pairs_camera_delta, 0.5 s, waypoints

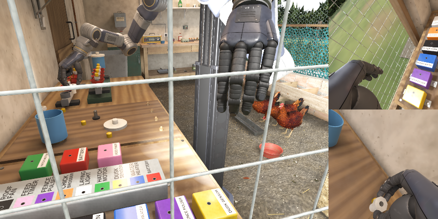R -395 -109 924, 2 93 37, -79 24 -56, 23, tips 15 28 124, 24 66 125, 6 66 125, -10 41 57, -21 41 52. L 111 -27 357, 2 93 38, 37 -36 86, 96, tips 15 12 123, 21 -106 124, 4 -106 125, -13 -107 122, -28 -104 102. Base. Camera 1221, -2 -93 -38

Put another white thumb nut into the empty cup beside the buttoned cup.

R: position x=-64 y=-80 z=+128 rotation rx=-0.1 ry=-10.4 rz=-4.4 grip=-15 thumb thumb_x=+1 thumb_y=+11 thumb_z=-3 index index_x=-1 index_y=-6 index_z=-2 middle middle_x=+0 middle_y=-5 middle_z=-2 ring ring_x=-1 ring_y=+1 ring_z=-1 little little_x=+0 little_y=+0 little_z=+0 | L: position x=+0 y=-1 z=+0 rotation rx=-0.1 ry=+0.0 rz=+0.0 | base forward=+0 left=+0 turn_left=+0.0
